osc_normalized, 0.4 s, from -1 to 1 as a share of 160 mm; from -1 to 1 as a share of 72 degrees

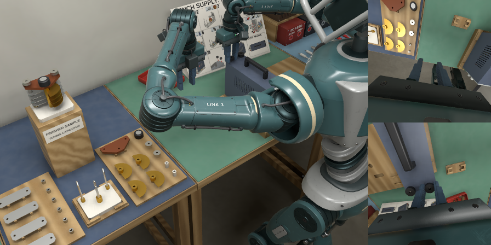R 488 24 193, 0 1 -100, 0 100 1, 22. L 373 299 271, 0 0 -100, 0 -100 0, 34. Base. Camera -458 839 1001, 63 -40 -67, -57 -82 -4

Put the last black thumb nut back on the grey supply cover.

[0.000, 0.000, 0.000, 0.000, 0.000, 0.000, 0.69, 0.000, 0.000, 0.000, 0.000, 0.000, 0.000, 0.39, 0.000, 0.000, 0.000]
